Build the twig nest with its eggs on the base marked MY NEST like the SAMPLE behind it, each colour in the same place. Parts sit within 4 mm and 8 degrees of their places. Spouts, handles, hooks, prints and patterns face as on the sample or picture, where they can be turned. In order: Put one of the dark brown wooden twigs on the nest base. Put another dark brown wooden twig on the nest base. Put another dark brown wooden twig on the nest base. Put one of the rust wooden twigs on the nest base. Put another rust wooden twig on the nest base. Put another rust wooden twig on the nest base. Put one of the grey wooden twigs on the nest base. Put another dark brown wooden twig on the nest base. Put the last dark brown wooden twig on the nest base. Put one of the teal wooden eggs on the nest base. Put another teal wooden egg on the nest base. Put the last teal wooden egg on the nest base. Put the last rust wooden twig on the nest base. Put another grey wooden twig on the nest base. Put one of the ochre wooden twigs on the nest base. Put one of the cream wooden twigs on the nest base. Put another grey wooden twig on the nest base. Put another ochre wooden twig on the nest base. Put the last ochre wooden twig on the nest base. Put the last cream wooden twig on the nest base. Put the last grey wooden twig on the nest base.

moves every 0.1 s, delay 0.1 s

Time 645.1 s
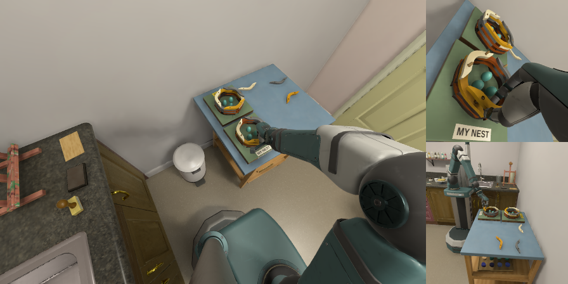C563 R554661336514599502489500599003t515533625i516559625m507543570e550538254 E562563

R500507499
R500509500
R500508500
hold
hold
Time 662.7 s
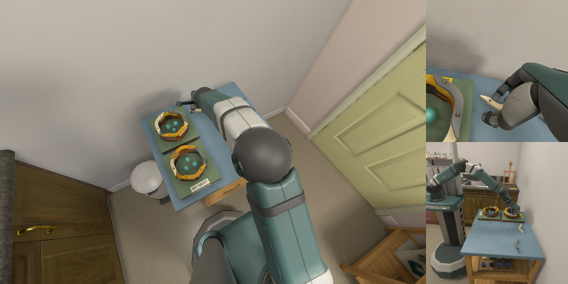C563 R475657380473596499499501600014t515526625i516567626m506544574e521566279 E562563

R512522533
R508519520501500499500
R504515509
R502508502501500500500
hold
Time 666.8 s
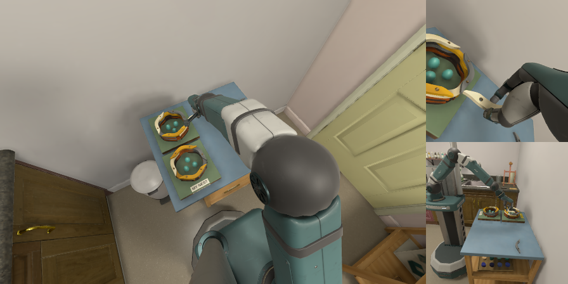C563 R482647361503599512453490588004t515532625i516558625m506544570e525548263 E562563

R502498464505486490500
R503499464505486491500
R503501464505486491500
R504502465505486491500
R505504465506486491500
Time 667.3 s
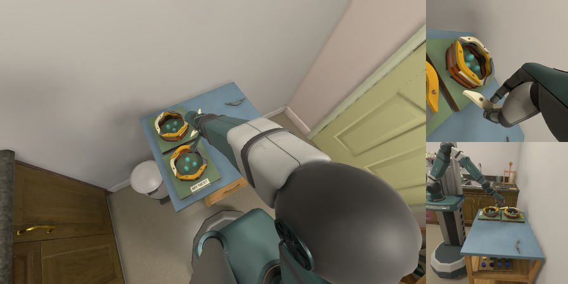C563 R484646342515596525430492571004t515532625i516558625m506544570e527539251 E562563

R505506465506486491500
R506507466505487492500
R506509469505488492500
R505510476504490494500
R503510485503494496500
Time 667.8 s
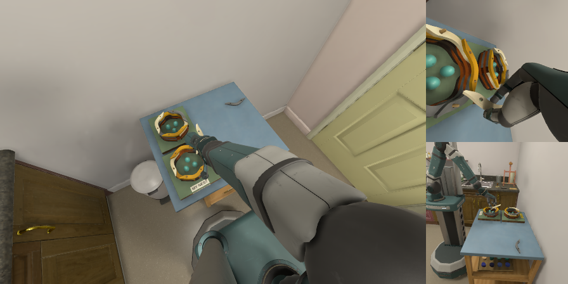C563 R487649325522589541414498551004t515532625i516558625m506544570e530534242 E562563

R501508492501497498500
hold
hold
hold
R500502500498502501500
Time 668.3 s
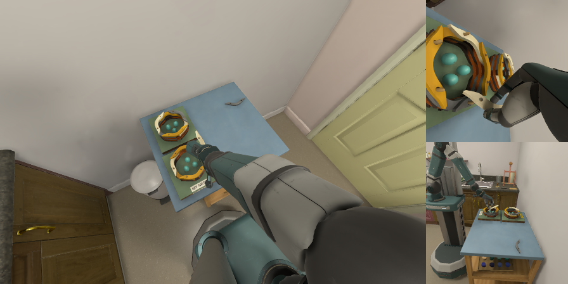C563 R488652320523587544411500545004t515532625i516558625m506544570e529534241 E562563

R499504501497503502500
R499507502497503502500
R499509502497503502500
R500509502498502501500
R501508502499501500500
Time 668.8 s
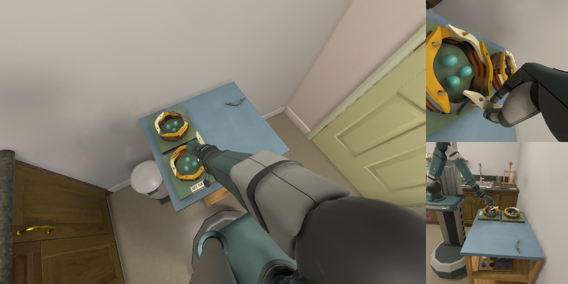C563 R488655321522589539413500550004t515532625i516558625m506544570e528535244 E562563

R503508503500501500500
R503507505
R503507504500501500500
R502507503
R501505502
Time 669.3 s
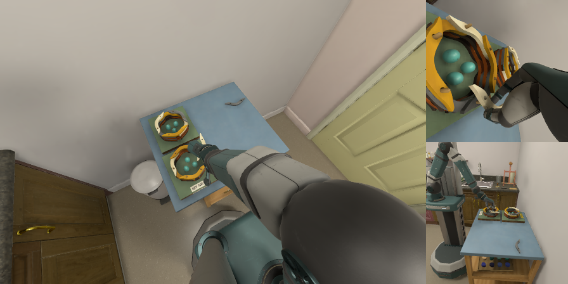C563 R489659323523590538414500551004t515532624i516558625m506544570e527537248 E562563

hold
R501500500
R501499500
R500493500
R500488498
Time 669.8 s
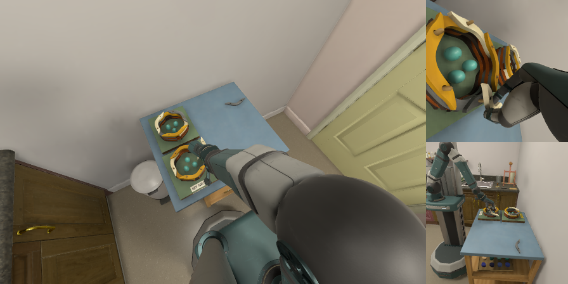C563 R489660323523589538414500552004t515532624i516558625m506544570e526538249 E562563

R500486488501498500500
R500487478501496499500
R501492471501495499500
R501498469502495499500
R501502475501496499500
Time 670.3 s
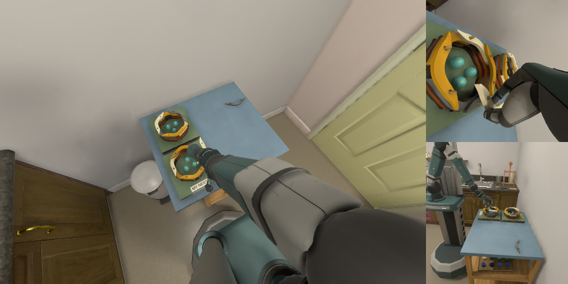C563 R489654315522589541412500547004t515532624i516558625m506544570e530533240 E562563

R500503483501497500500t502504499i500497500
R500503491
hold
hold
hold
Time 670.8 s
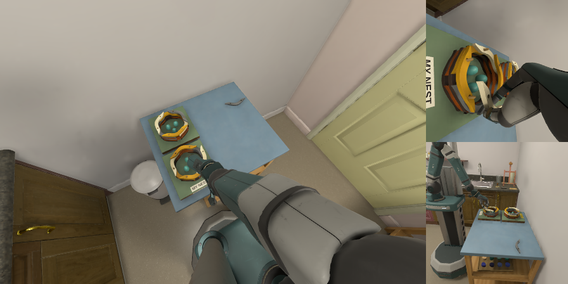C563 R489655307520588543410499543004t516532624i516559626m506544570e530532237 E562563

R500503498504495497500
R500506498508491495500
R500507498507493497500
R500507499
R500507500
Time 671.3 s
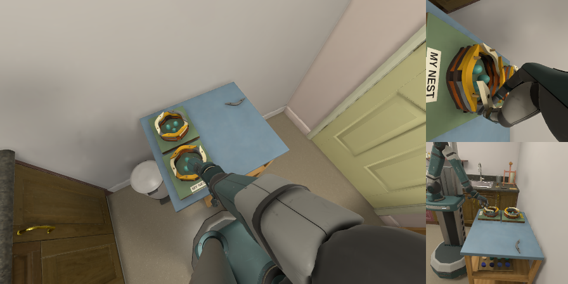C563 R489657307520583552407501535004t516532624i516559626m506544570e529533238 E562563

R500507500
R500506500
R500505499
R500504500
hold
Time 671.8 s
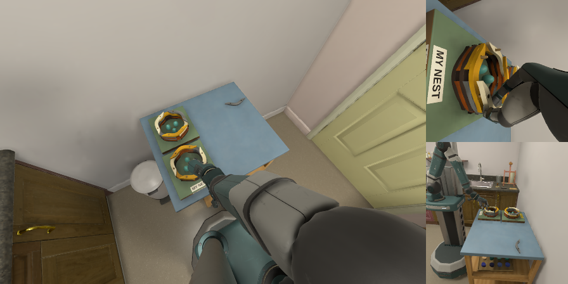C563 R489661307520583552406500535004t516532624i516559626m506544570e527534242 E562563

hold
Rt499504499
hold
R500502500
R501504499
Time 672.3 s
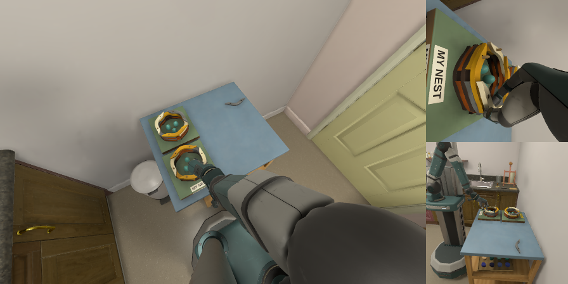C563 R489661307520583552406500535004t516532624i516559626m506544570e526535242 E562563

R501503499
R500502500
hold
R500500500
Rt500503499i500497499
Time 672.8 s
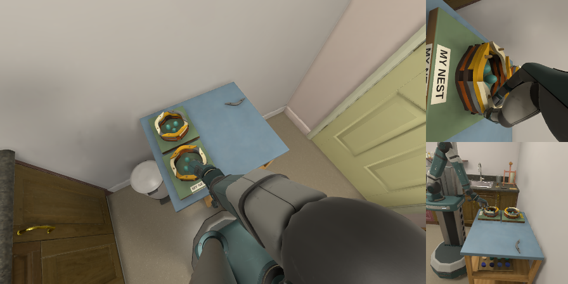C563 R489662307520583552406500535004t515532624i516559626m506544570e526535243 E562563

Rt500501500i500499500
Rt500499500i500501500
Rt500497500i500503500
Rt500495500i500505500
Rt500492500i499510499m500500502
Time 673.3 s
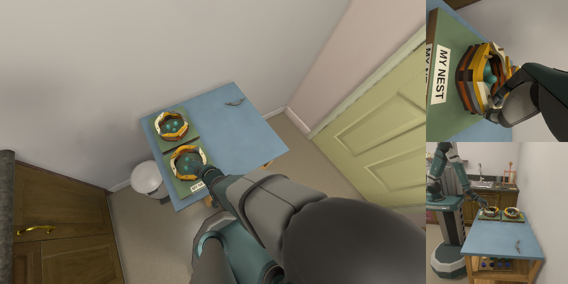C563 R489662307520583552406500535006t515531624i516560626m506544570e526535243 E562563

Rt500496500i499507499
Rt500499500m500500502
R500499500m500500502
R500494500i500499500m500500502
R500488502i500499500
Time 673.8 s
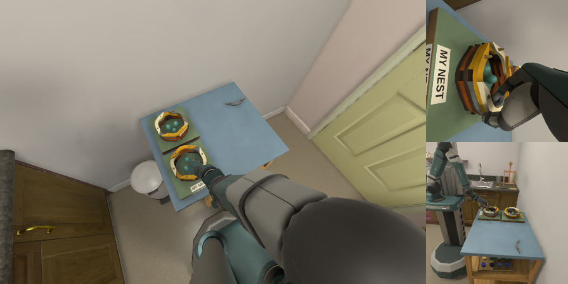C563 R489662307520583552406500535015t515526624i515568625m506544572e526535243 E562563

R501482512499503500500m500500502
R502481526498506501500
R504487541497509502500
R506496551497510502500
R509501555497511502500
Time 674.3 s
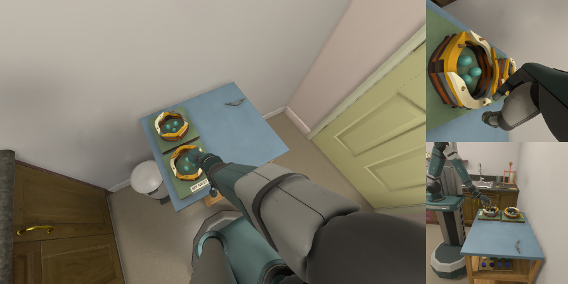C563 R490655317523585548409500542014t515526624i515567625m507544574e529534242 E562563

R512503555497511502500
R515504554497511502500
R517505553498511502500
R519505552498510503500
R520506551498510503500
